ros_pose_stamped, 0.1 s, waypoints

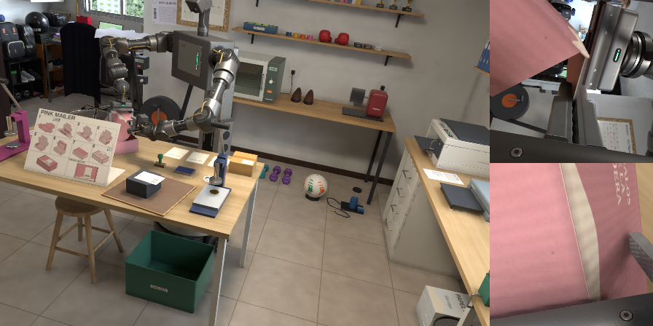R 490 -119 133, 11 14 -98, 99 -8 10, 110. L 459 -31 183, -4 -100 1, -12 1 99, 2. Base. Camera 1415 1768 914, -66 -63 -42, -73 68 13
right_pose: {position: {x: 0.4904, y: -0.1192, z: 0.1335}, orientation: {x: -0.728, y: -0.679, z: -0.091, w: 0.014}}
right_gripper: {position: 0.1100}
left_pose: {position: {x: 0.4592, y: -0.0307, z: 0.1833}, orientation: {x: 0.702, y: -0.055, z: 0.030, w: 0.709}}
left_gripper: {position: 0.0022}
base: {forward: 0.0000, left: 0.0000, turn_left: 0.000}

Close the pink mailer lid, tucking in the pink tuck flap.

right_pose: {position: {x: 0.4905, y: -0.1189, z: 0.1317}, orientation: {x: -0.728, y: -0.680, z: -0.089, w: 0.014}}
left_pose: {position: {x: 0.4613, y: -0.0308, z: 0.1610}, orientation: {x: 0.674, y: -0.188, z: 0.162, w: 0.696}}
left_gripper: {position: 0.0000}
